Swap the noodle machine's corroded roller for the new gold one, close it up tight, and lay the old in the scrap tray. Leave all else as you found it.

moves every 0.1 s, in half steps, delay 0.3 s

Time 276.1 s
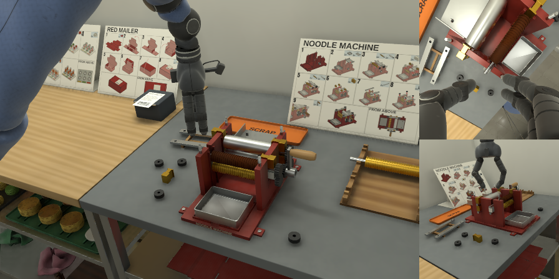C531 R481628487499600501510501401047t500464676i515534678m485534678e479484391

R615500434499446498500e546554445
R603518441498448497500e519524479
R575536456498456497500e511512505
R545546473499468496500
R519544486499482496500
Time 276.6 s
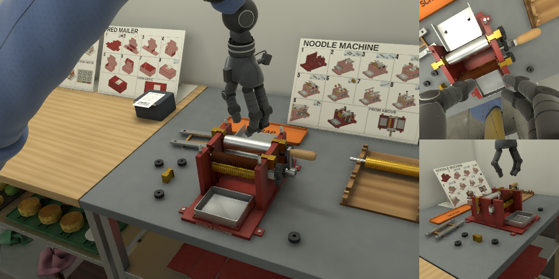C531 R512624470498600501557502418047t500464676i515534678m485534678e485491371

R505532494
R499514496
R498502497
hold
hold
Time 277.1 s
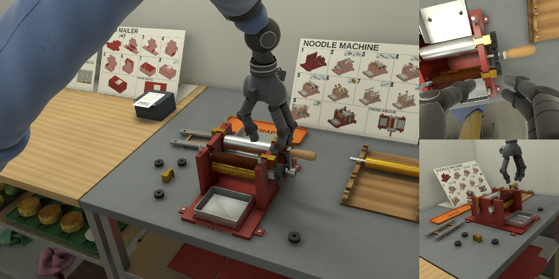C531 R520634465499600500572500431047t500464676i515534678m485534678e487494372

R497514500t500501500i500499499
R496532501500498500500
R496544501
R496542501t500503500i500496500m500496500
R497532500t500511500i500489500m500488500
